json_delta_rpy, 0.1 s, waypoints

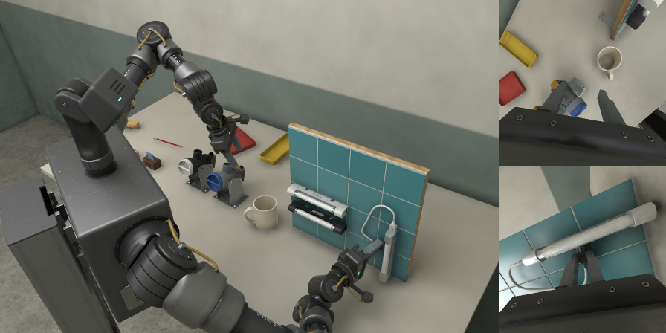R 657 -228 118, 99 14 1, -1 16 -99, 17. L 473 233 252, 33 -2 -94, -68 -70 -22, 59. Base. Camera -7 -815 1081, 36 71 -61, 86 -51 -9

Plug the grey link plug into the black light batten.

{"right": {"position": {"x": -9.3, "y": 0.3, "z": 0.6}, "rotation": {"roll": 8.8, "pitch": 1.3, "yaw": 1.5}, "grip": 0.00}, "left": {"position": {"x": -0.2, "y": -0.5, "z": 0.2}, "rotation": {"roll": -0.1, "pitch": -0.1, "yaw": -0.2}}, "base": {"forward": -0.1, "left": 0.0, "turn_left": 0.0}}
